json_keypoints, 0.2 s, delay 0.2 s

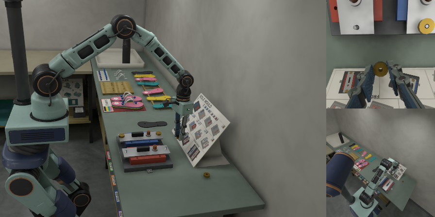R 604 11 838, 1 -1 -100, -25 97 -1, 28. Base. Camera 137 -1208 1559, 27 87 -41, 96 -26 8
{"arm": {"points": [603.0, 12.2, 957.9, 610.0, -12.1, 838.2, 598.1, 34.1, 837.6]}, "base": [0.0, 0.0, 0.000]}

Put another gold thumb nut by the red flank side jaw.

{"arm": {"points": [583.7, -1.1, 968.8, 597.3, -14.5, 848.9, 570.6, 9.8, 848.6]}, "base": [0.0, 0.2, 0.000]}
